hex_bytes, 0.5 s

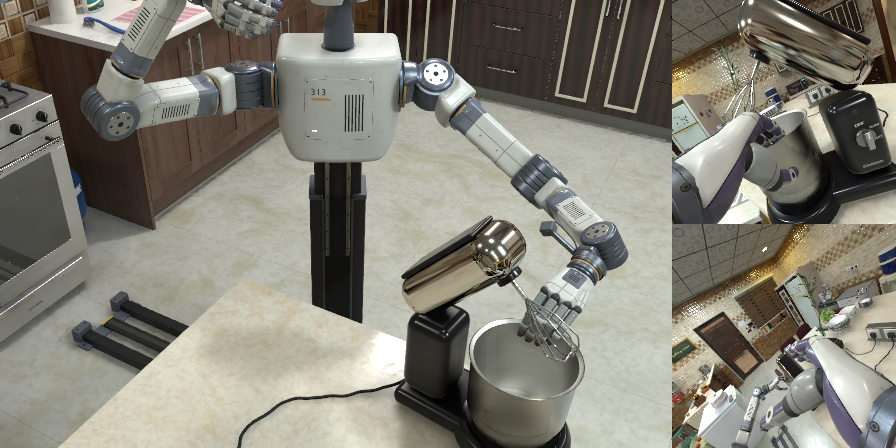R -114 449 1346, 96 28 -6, -2 -15 -99, 96, tips 15 -12 123, 21 106 124, 4 106 125, -13 107 122, -28 104 102. L 346 912 992, -51 79 -33, 42 57 71, 38, tips 15 -21 125, 21 -74 125, 4 -73 126, -13 -73 121, -28 -76 110. Base. Camera 1082, 0 57 82, 100 0 0

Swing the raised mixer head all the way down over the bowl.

80080080080080080000080080080080080080080080080080080080080080080088F7115C78008008009B1800800800800800800800800800800800800800800800800800800
